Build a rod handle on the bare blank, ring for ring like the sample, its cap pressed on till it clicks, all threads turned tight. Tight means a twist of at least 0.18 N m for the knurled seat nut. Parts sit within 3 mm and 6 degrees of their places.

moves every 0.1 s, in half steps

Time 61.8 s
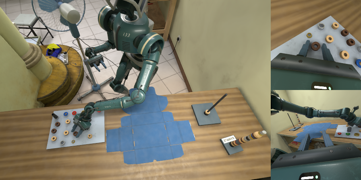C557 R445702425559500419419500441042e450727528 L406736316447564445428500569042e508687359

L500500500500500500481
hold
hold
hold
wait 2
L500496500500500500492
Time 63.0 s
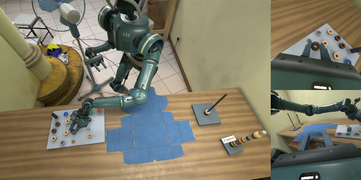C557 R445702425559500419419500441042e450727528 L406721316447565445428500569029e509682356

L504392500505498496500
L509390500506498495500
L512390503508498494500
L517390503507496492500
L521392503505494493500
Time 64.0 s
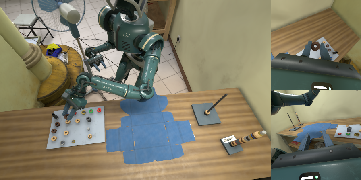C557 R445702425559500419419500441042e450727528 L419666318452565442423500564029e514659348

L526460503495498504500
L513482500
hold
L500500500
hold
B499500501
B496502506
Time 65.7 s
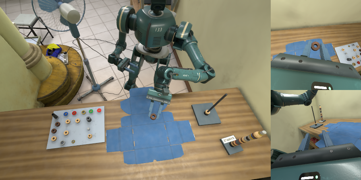C557 R511702424587500450450500413042e472727521 L533663317479564426404499526029e602657379

B447525578
B449524575
B454522570
B459521562
L496500499500500498500 B465518553
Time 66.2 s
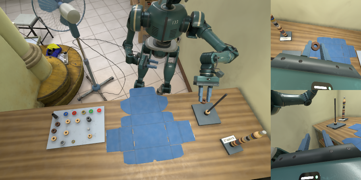C557 R549702437596500474474500404042e487727522 L597663340499564423400499501029e650657419

B471515543
L498500500 B479511532
B487507520
B495503509
hold
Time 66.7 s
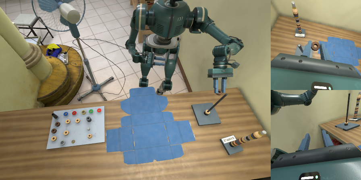C557 R561702444598500482482500402042e493727523 L617663351506564424400500493029e666657438

hold
hold
hold
L515498505500498500500
L533498508500496500500
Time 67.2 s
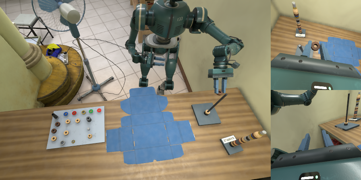C557 R560702444598500482482500402042e493727523 L619663351507564424400500492029e666657438

L557500512500490500500
L570504512500484500500
L559512506500484500500
L538516499500488500500
L518512497
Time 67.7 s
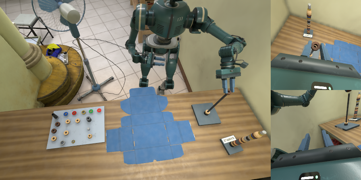C557 R560702444598500482482500402042e493727523 L632665353515564425402500481029e673658443

L505506497
hold
hold
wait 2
L498500499
L496500499
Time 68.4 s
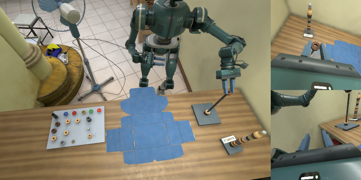C557 R560702444598500482482500402042e493727523 L632665353515564425402500481029e673658443

hold
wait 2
L500502500
L498508499
L500514500
L500518500
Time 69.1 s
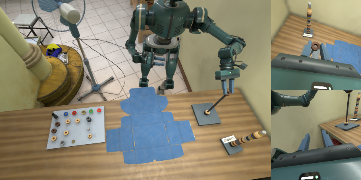C557 R560702444598500482482500402042e493727523 L632667353515564425402500481029e673659443

L500528500
L500544500
L500566500
L500584500
L500600500
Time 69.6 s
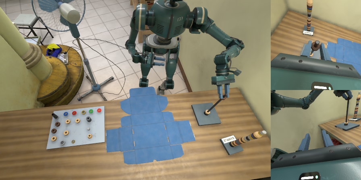C557 R560702444598500482482500402042e493727523 L632678352515564425402500481029e674665445

L500606500
L500608500
L500608500
L500608500
L498604499
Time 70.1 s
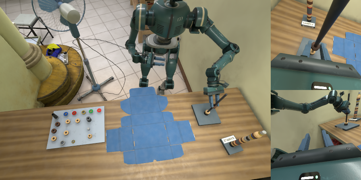C557 R560702444598500482482500402042e493727523 L632709352515564425402500481029e674676449

L500592500
L500576500
L499552502
L499532502
L500514500
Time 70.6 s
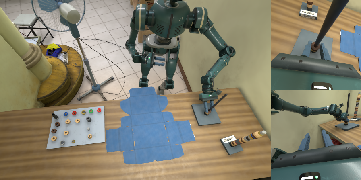C557 R560702444598500482482500402042e493727523 L632726352515564425402500481029e672682450

hold
hold
L500502500500500500510
hold
hold
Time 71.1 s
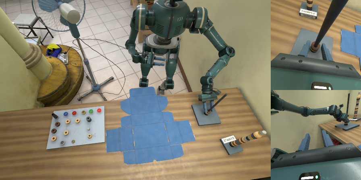C557 R560702444598500482482500402042e493727523 L632727352515564425402500481039e672683450

hold
L499496508
L497488522
L490474539502500501500
L478454550506500502500
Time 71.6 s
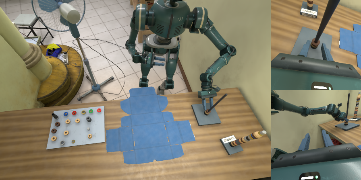C557 R560702444598500482482500402042e493727523 L630723358515565425402500481039e674682452

L468432542510500503503
L458412520510500501500
L453400496
L450398478498500499500
L453402470494500500500
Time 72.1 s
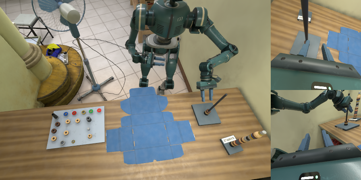C557 R560702444598500482482500402042e493727523 L619700360514567427402500481042e671675446

L457408470492500499500
L464424474492500498500
L475446480
L487470488
L495488496
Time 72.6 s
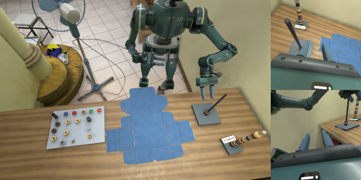C557 R560702444598500482482500402042e493727523 L612685354515564425402500481042e663669438

L498498499
hold
hold
B502499497
B507496490
B514492478
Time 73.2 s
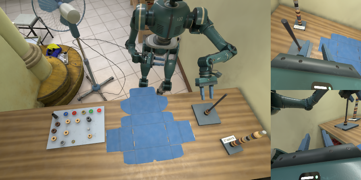C557 R559702443598500481481500402042e493727523 L610685353514564425402500482042e661669435

B522488466
B529483455
B535479446
B539476438
B543474431
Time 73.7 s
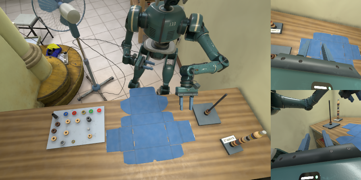C557 R535702431593500464464500407042e483727521 L570685334501564423400500499042e635669406

B547471425
B549469421
B550468419
B550468419
B549470422
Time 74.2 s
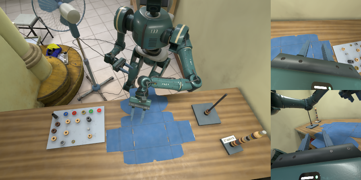C557 R492702421579500439439500421042e468727522 L497685318479564426404500527042e580669369

B546471425
B543473430
B539476437
B534480446
B528483455
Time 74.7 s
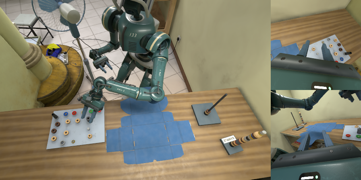C557 R453702422562500422422500438042e455727526 L434685321462564434413501550042e527669350

B522487465
B515492476
B507497489
hold
hold
